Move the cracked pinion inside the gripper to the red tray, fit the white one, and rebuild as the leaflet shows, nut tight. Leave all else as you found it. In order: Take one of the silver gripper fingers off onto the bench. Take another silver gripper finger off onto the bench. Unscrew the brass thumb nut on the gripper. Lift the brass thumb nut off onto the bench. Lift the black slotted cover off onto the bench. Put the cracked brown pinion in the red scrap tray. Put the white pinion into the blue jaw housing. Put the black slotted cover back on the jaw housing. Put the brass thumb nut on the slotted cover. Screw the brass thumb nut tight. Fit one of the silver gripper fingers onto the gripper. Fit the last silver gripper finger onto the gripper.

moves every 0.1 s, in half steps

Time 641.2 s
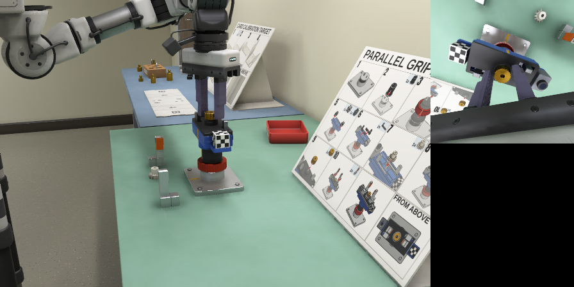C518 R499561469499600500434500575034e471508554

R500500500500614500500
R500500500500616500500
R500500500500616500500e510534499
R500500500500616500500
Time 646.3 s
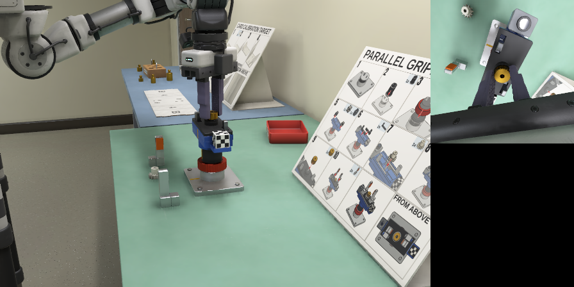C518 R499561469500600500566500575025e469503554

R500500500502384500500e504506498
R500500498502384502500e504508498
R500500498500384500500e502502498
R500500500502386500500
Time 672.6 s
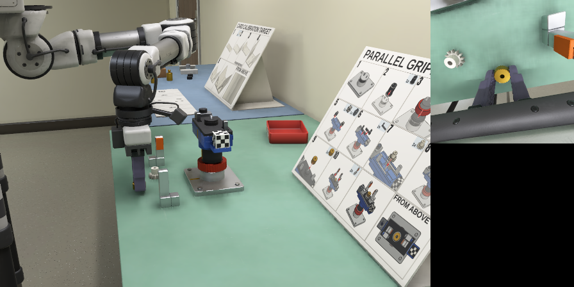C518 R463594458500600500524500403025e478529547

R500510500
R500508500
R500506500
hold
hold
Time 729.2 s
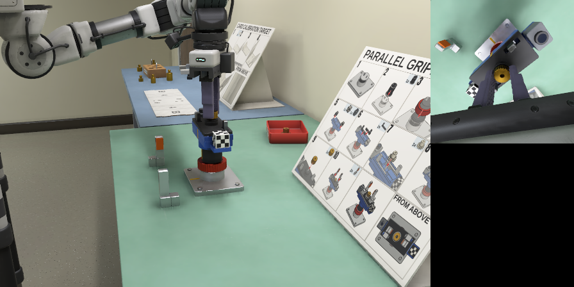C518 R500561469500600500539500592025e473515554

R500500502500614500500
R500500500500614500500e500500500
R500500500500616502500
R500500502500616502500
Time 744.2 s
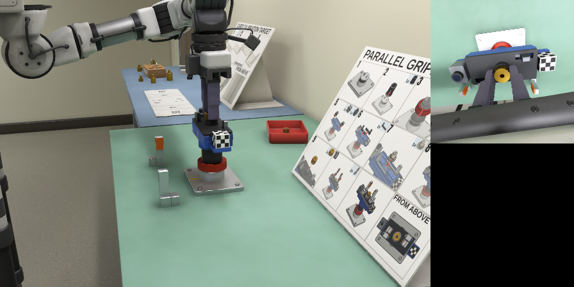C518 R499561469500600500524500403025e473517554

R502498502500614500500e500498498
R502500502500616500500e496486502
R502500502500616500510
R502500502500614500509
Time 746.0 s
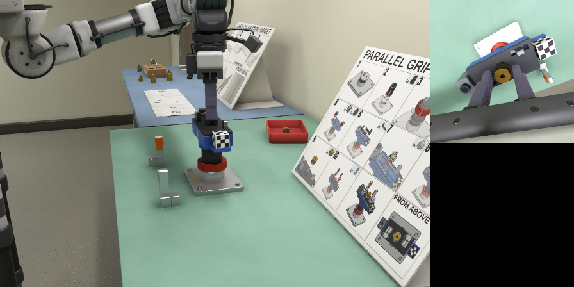C518 R500561469500600500510500400034e472513554

R500500500500390500500
R500500500500390500500
R500500500500390500500
R500500500500390500500
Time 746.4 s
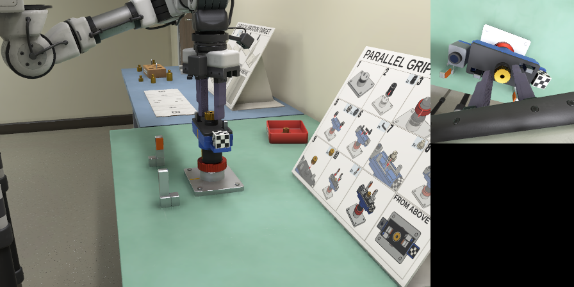C518 R500561469500600500578500438034e471507554

R500500500500390500500
R500500500500390500500e498494500
R500500500500390500500e498498502
R500500500500390500500e498496500
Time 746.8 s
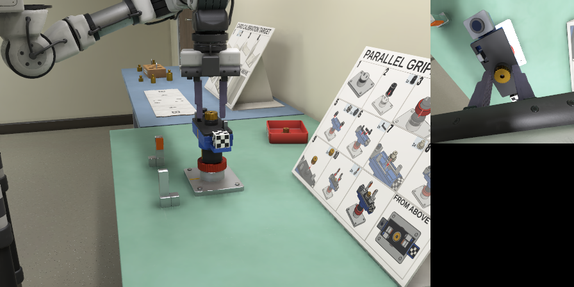C518 R500561469500600500599500513034e470504554

R500500500502390500500e502506500
R500500500500390500500
R500500500500390500500e498498502
R500498502502390500500e500502502
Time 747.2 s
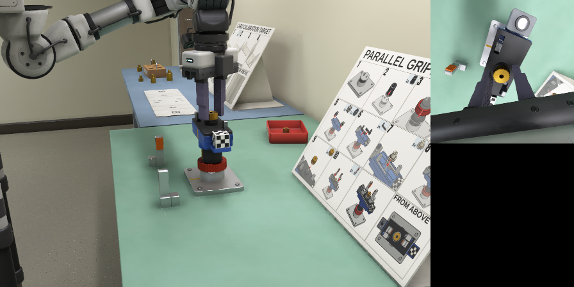C518 R500561470500600500560500580034e469504554

R500500498500396500500
R500502500500434500500
R500500500500474500500
hold
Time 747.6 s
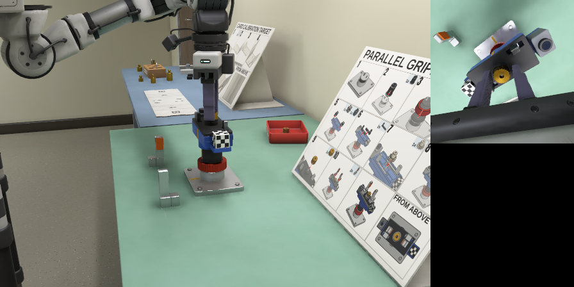C518 R500561470500600500514500599034e469503554

R500500500500500500466
hold
hold
hold
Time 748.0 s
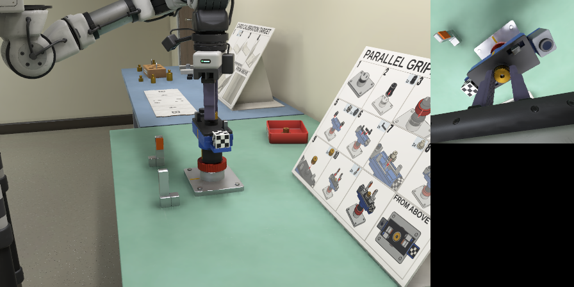C518 R500561469500600500514500599025e469503554

hold
hold
R500500500500540500500
R500500500500580500500
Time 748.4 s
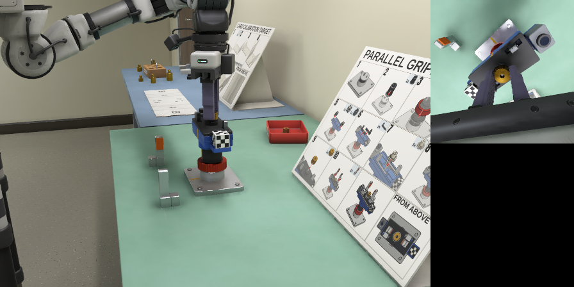C518 R500561469500600500532500595025e469504554

R500500500500598500500
R500500502500598500500
R500500502500598500500
R500500502500598500500
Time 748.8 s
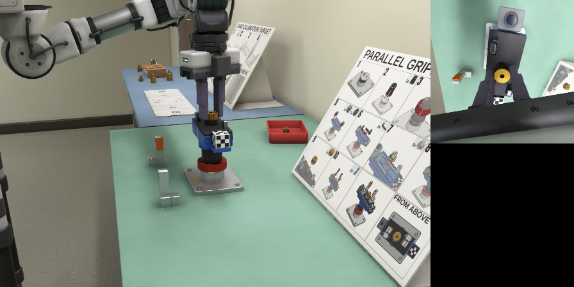C518 R499561469500600500586500550025e471509554

R500500500500598500500
R500500500498598500500
R500500502498598500500
R500500502500598500500
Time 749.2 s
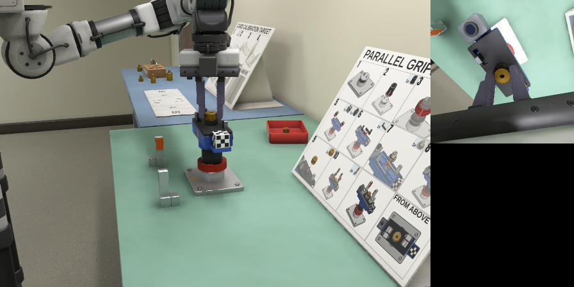C518 R499561469500600500598500481025e472514555

R500498502500598500500e508528497
R500498502500596500500
R500498500500582500500
R500498500500566500500e498492500
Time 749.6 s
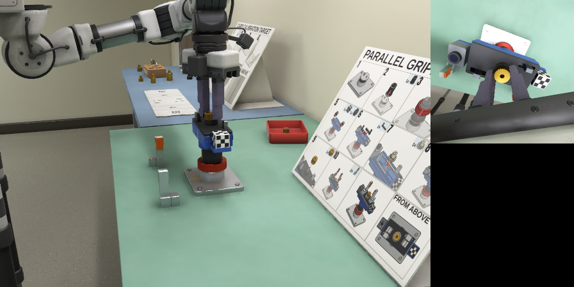C518 R499561469500600500568500427025e474519554

R500498502500558500500e494478503
R500498502500558500500
R500498502500558500500
R500498500500554500500
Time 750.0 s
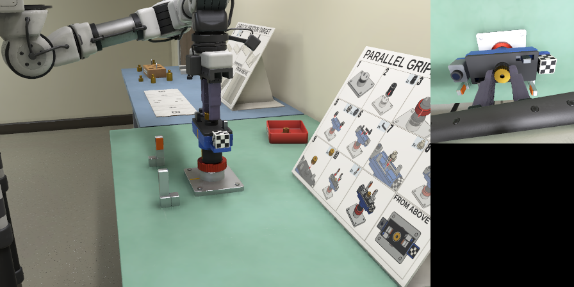C518 R500561469500600500533500406025e473517554

R500498500500534500500
R500498500500514500500
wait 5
R498496500
hold
hold
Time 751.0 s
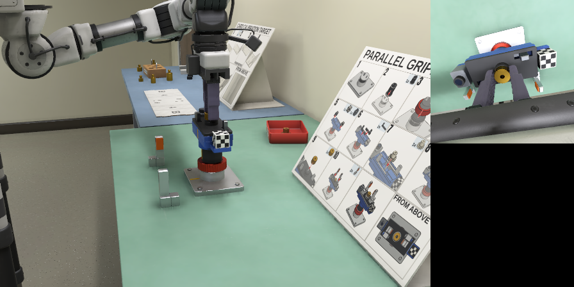C518 R500561469500600500524500403025e474518554

R498496500500502500510
hold
hold
hold
hold
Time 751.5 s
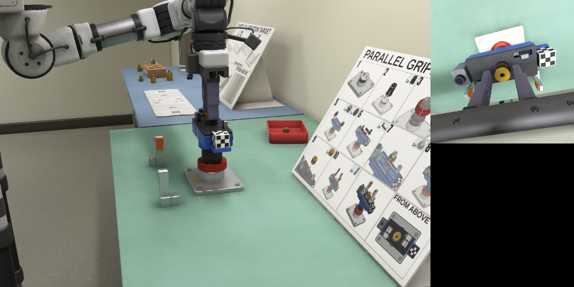C518 R499561469500600500523500403035e473518554

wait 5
R502502500
hold
R500502500
hold
hold
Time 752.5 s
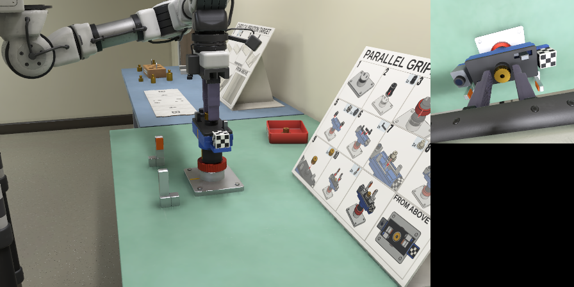C518 R499561469500600500523500403035e474518554

R498468502e494470499
R493440507e482436504
R471440525e472440523
R449466546
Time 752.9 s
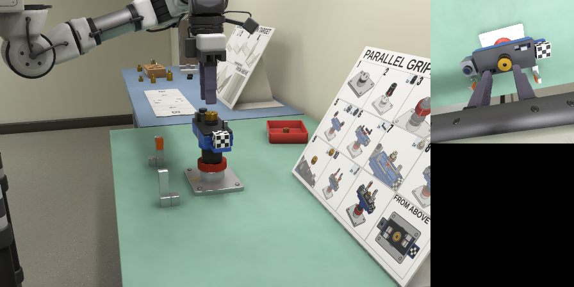C518 R497552471500600500523500403035e470509556

R434506559
R428538562
R426556562
R430562560
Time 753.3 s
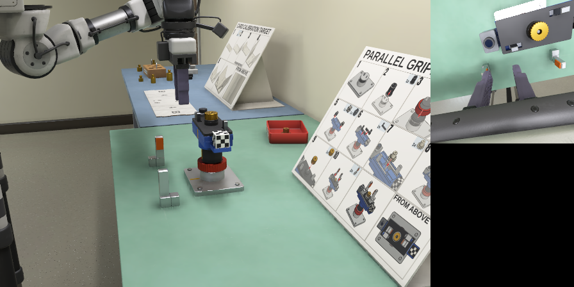C518 R482558484501600500523500403035e462512571

R437562553
R447560546500498502500
R461554532
R476548521
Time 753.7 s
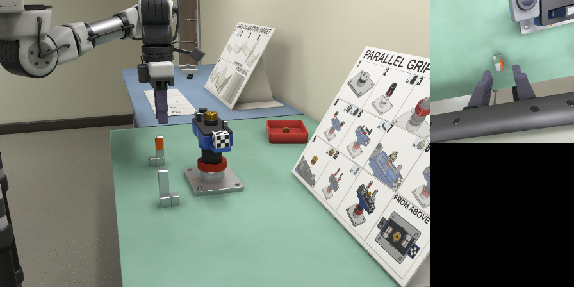C518 R471570494500600500524500403035e454519582

R489528509
R496510502
hold
hold
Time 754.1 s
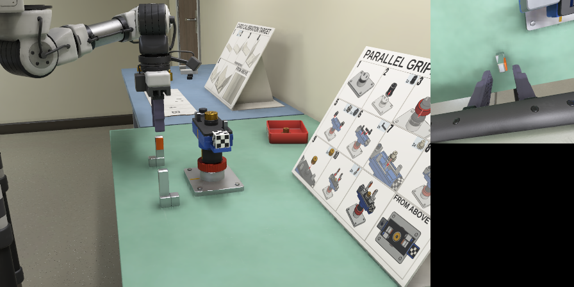C518 R470574495500600500524500403035e454521583

R500520500
R500540500
R500548500
R500544498
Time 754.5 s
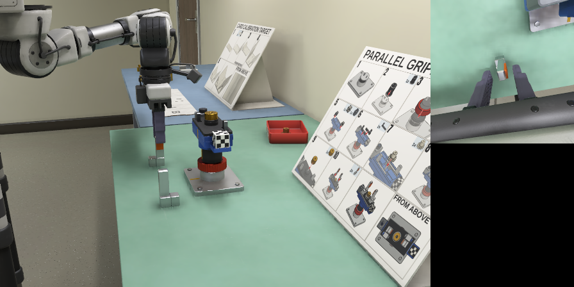C518 R470581495500600500524500403035e454524583

R500536498
R500526500
R500514500
hold
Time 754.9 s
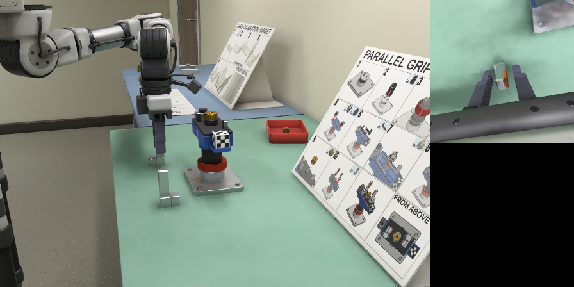C518 R470587495500600500524500403035e455526583

hold
R500500500500502500465
hold
hold
hold
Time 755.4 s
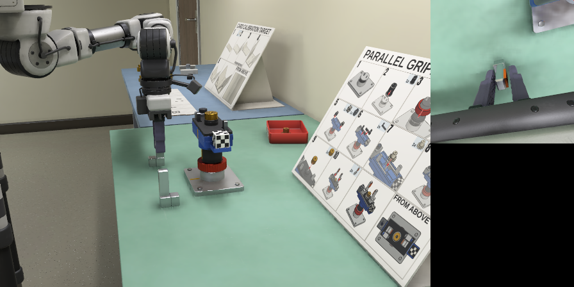C518 R469587495500600500523500403016e455526583

hold
hold
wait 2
R504476498
R508452495
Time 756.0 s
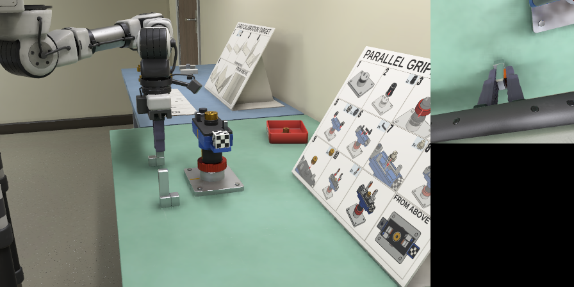C518 R470585494500600500523500403014e455526583

R519432488
R530422483
R540412476
R545410473
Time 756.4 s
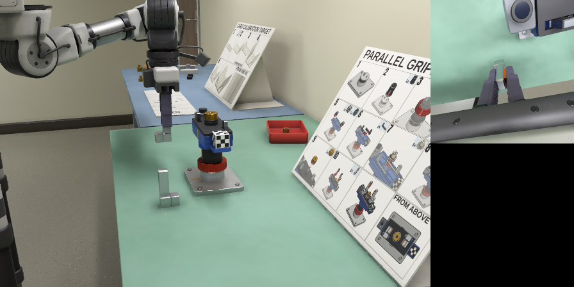C518 R476569491500600500523500403014e457518579

R545410471
R547412471
R549414471
R553418468
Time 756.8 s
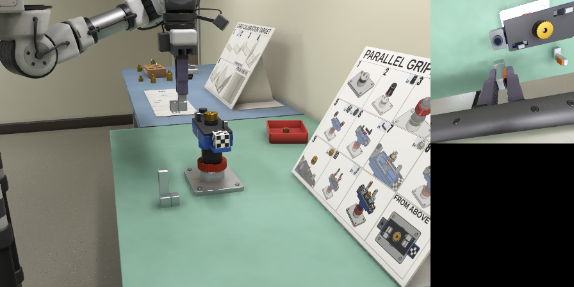C518 R486550485500600500523500403014e462508570

R557438466
R559466466
R543508473
R525540485500498498500
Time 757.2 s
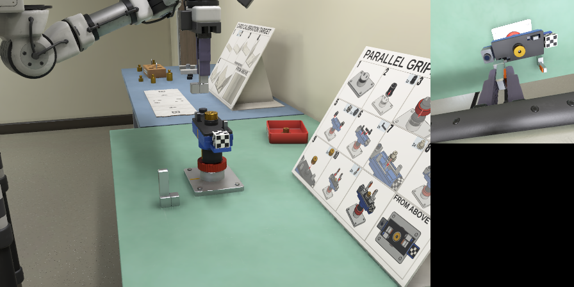C518 R497543478499600500523500403014e467505560

R510548495
R502536498
R498520500
hold
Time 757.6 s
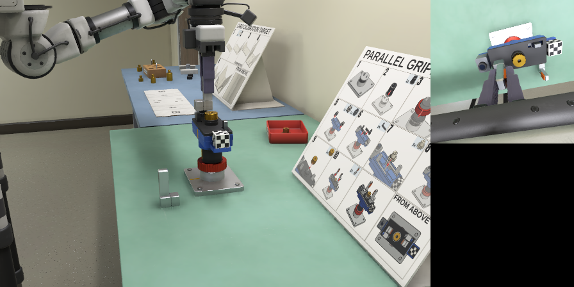C518 R498550477500600500524500403014e468508561

R500500500
hold
hold
R500502500
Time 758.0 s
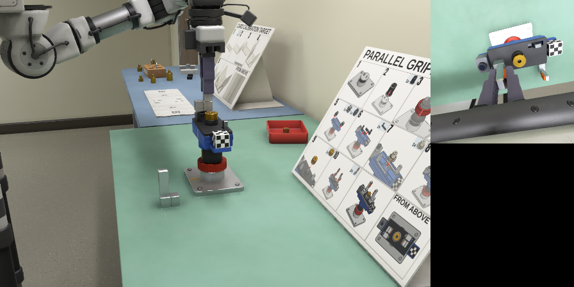C518 R498550477500600500524500403014e468508561

R500506498
R500508498
R500506498
R498506500
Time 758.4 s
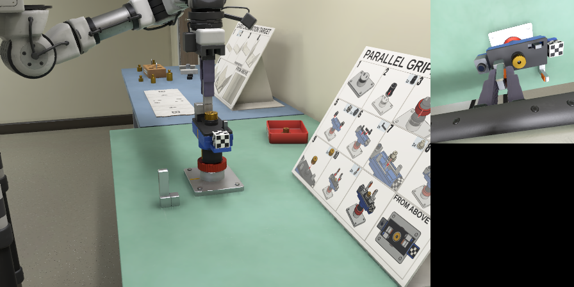C518 R498552477500600500524500403014e468509561

R498506500
R500506500
R502506500
R500508500
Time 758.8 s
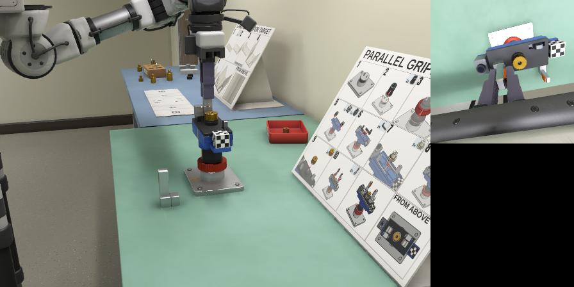C518 R498553477500600500524500403014e468510561

R500508500
R500508500
R500508500
hold
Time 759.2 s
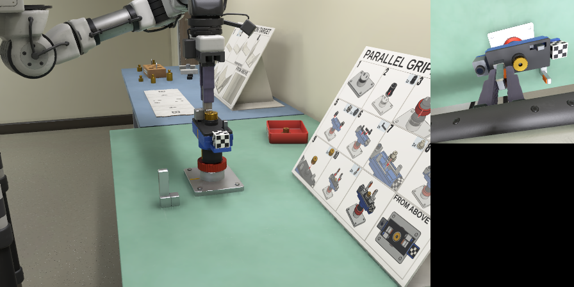C518 R498555477500600500524500403014e468510561

hold
hold
R500504500
R500508500
R500512500
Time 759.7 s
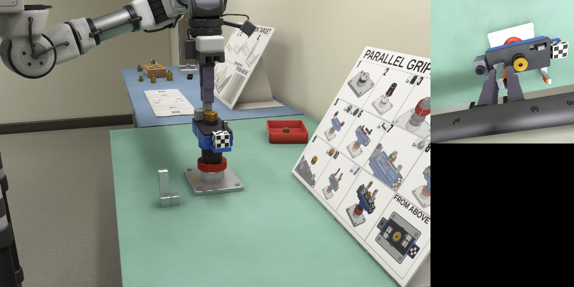C518 R497555477500600500524500403014e468511561

R500516500
R500520500
R500524500
hold
hold
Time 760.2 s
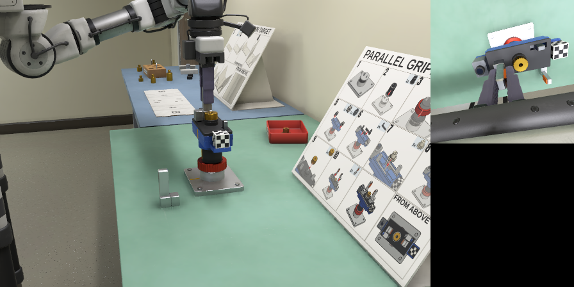C518 R497555477500600500524500403014e468511561

R502508500
R502498500
R500494500
hold
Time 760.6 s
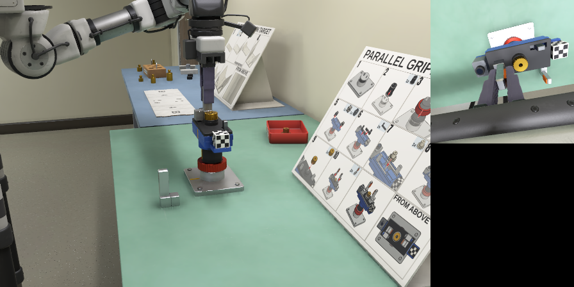C518 R498555477500600500524500403014e468511561

hold
hold
R500500500
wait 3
R500500500500500500520
hold
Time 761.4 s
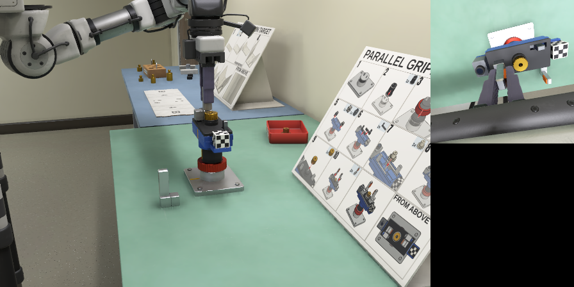C518 R497555477500600500524500403014e468511561

hold
hold
hold
hold
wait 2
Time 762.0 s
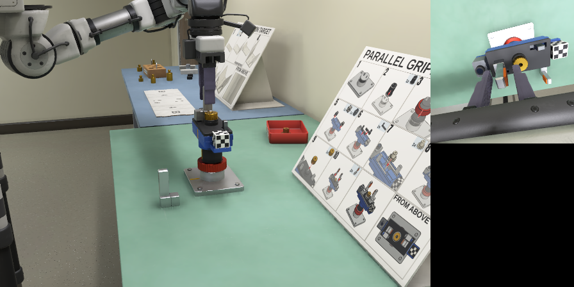C518 R498555477500600500524500403034e468511561

R500470500
R500438500
R497416494
R492418485
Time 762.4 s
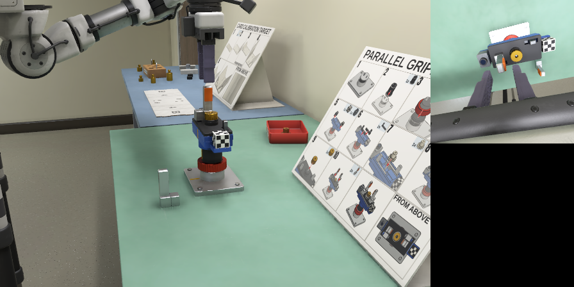C518 R497542476500600500524500403034e467505560

R478456462
R463502440
R461542432
R463564434
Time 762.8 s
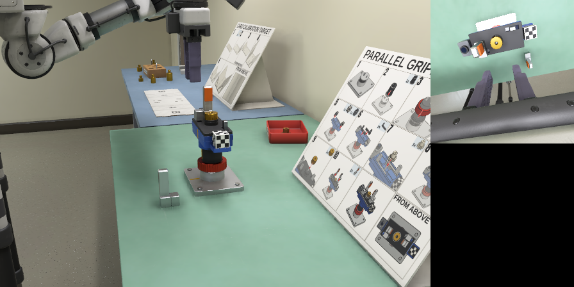C518 R490544464500600500524500403034e470502552

R463574438
R463574440
R463572440
R466572441
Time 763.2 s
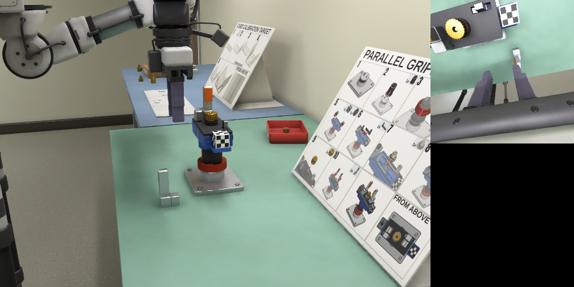C518 R483559451500600500524500403034e475507542

R470568449
R475564458
R481554470
R488546481
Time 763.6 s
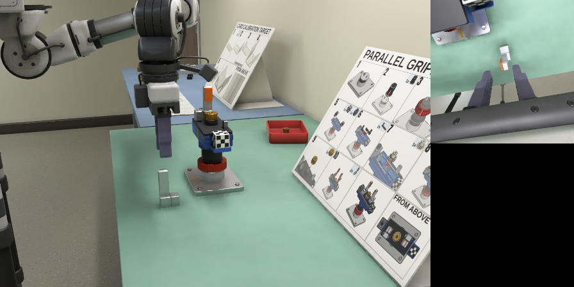C518 R478572443500600500524500403034e478512534

R495528492
hold
hold
hold
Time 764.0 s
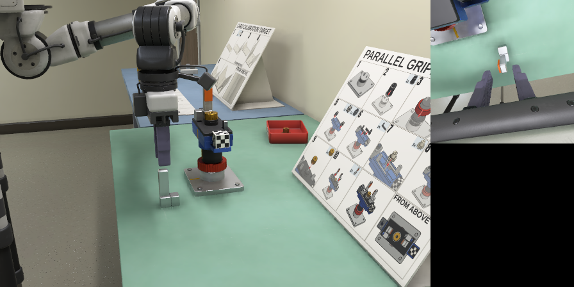C518 R478574443500600500524500403034e479514533

R500520498
R500540498
R500548500
R500544500
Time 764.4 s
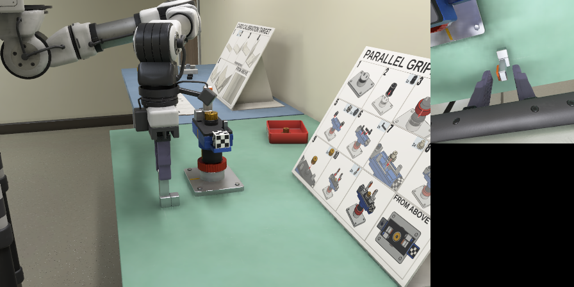C518 R478582443500600500524500403034e480517533

R500534500
R498526500
R500514500
R500506500
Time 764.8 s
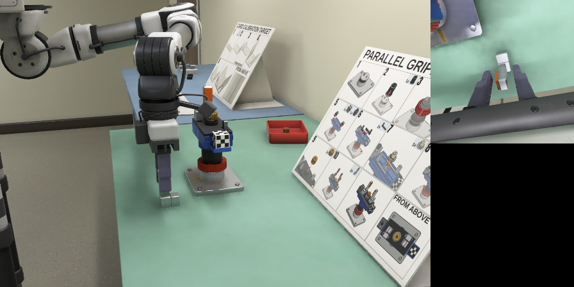C518 R478587443500600500524500403034e480520532

hold
R500500500500500500466
hold
hold
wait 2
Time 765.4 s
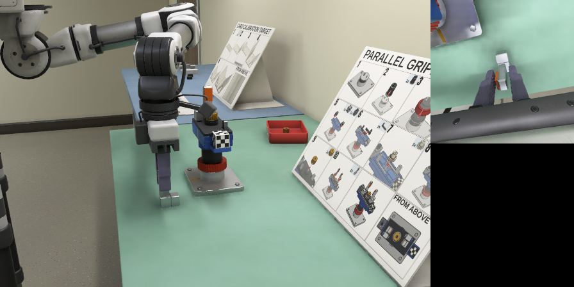C518 R478587443500600500524500403016e480520532

hold
hold
hold
R500476500
R502450502
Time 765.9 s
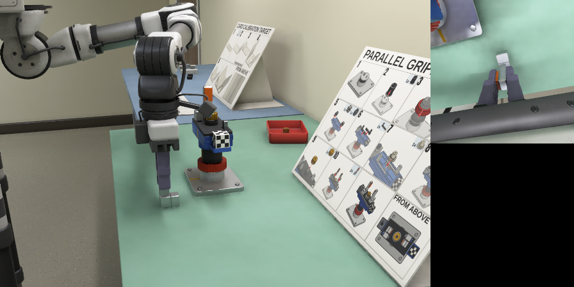C518 R478585443500600500524500403014e480519532

R507426505
R513414509
R524406518
R531406525
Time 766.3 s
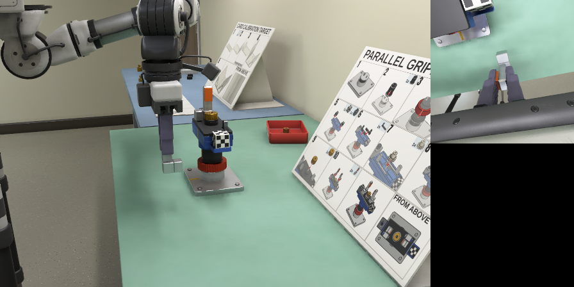C518 R480568445500600500524500403014e478511535

R539408530
R546412533
R552418539
R557426542
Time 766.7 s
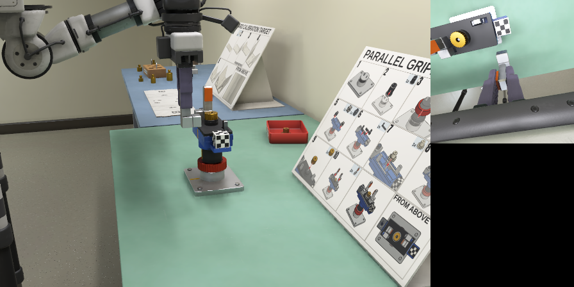C518 R488551451500600499524499403014e475504540

R559444544
R557468542
R541508530
R522540516
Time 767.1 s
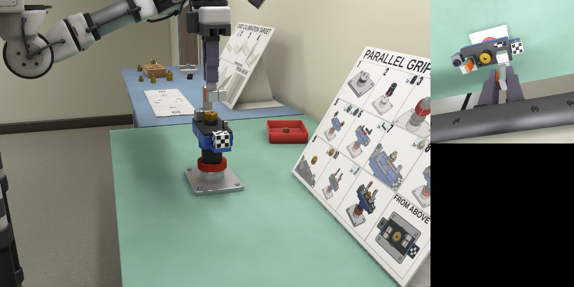C518 R501542460500600500524500403014e473503544

R509548507
R502536502
R500520500
hold
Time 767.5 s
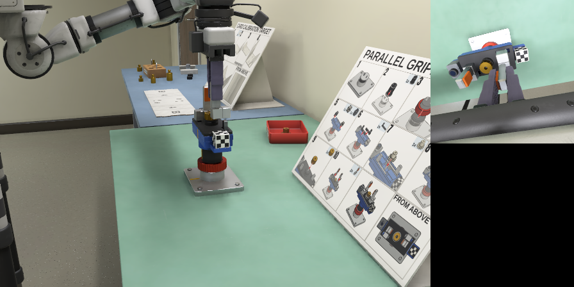C518 R502550461500600500524500403014e474507546

hold
hold
R500502500
R500504500
R498506500
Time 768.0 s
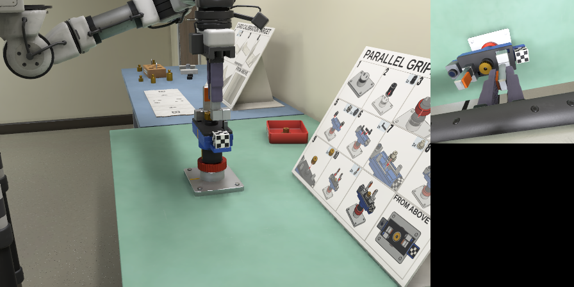C518 R502551461500600500524500403014e474507546

R498506500
R500506500
R500506500
R500506500
